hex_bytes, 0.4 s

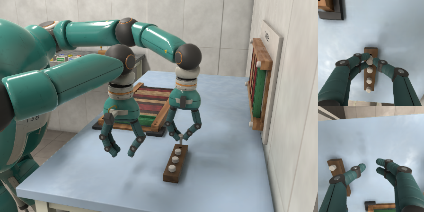R -89 381 688, 0 100 0, -97 0 24, 24, tips 0 -21 146, 12 20 147, -12 20 147. L 73 397 810, -3 100 1, 97 4 -24, 5, tips 0 12 144, 12 -10 146, -12 -11 146. Base. Camera 458, 0 35 94, 100 -1 0

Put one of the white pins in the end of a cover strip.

78B7157DD7D780E800CFC800800800800800800800800800B61748683800800800FFF800800800800800800800800800800800800
